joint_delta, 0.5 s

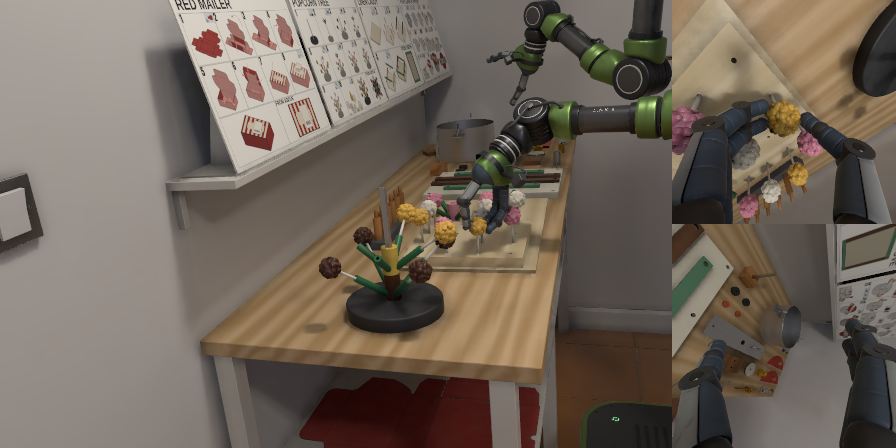R joints 37 -3 129 0 -107 0, 458 -506 308, 68 -52 -52, 41 -31 86, 126, tips 0 -75 146, 12 74 147, -12 74 147. L joints -14 -22 111 -53 -61 -100, 423 244 97, 30 13 -94, 63 71 30, 33, tips 0 25 145, 12 -24 146, -12 -25 147. Torso joints 799. Base. Camera 191 1496 507, 38 -88 -29, -92 -36 -12

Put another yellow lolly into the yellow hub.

Ri500500500m500500500 L500497545517474463483t500488497i500510498m500510498 B500500500
